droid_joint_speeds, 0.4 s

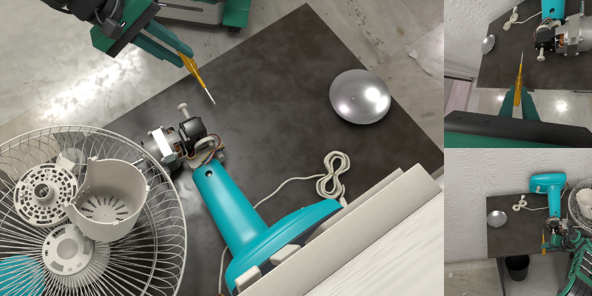R joints 14 50 31 83 -25 47 -7, 925 204 60, -6 64 -76, 53 -63 -57, 17. Camera 1404 372 901, -34 -6 -94, -17 98 0

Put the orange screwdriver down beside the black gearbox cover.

[-0.87, -0.27, -0.50, 0.09, 0.94, -0.45, -0.44, 1.00]
